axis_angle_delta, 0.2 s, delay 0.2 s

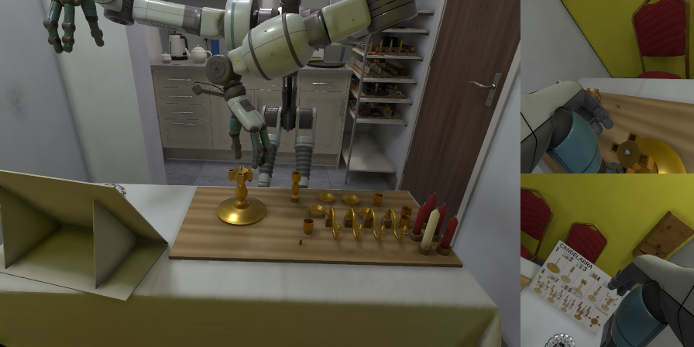R 604 -511 487, 0 0 -100, 100 0 0, 119, tips 21 -14 152, 30 130 154, 6 130 155. L 612 -64 195, 2 0 -100, -55 -83 -1, 58, tips 22 -19 153, 34 -96 155, 9 -98 155. Base. Camera 1419 97 565, -88 -14 -46, -16 99 1

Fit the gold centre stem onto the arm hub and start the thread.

right position: 0.0 0.1 0.1; rotation: -0.95 0.30 -0.06 0.1
left position: -5.1 8.8 -0.7; rotation: 0.05 0.34 -0.94 1.8; gripper: 5.7; thumb: 0.0 0.0 0.0; index: 0.0 -0.1 0.0; middle: 0.0 0.2 0.0
base: 0.0 0.0 0.0
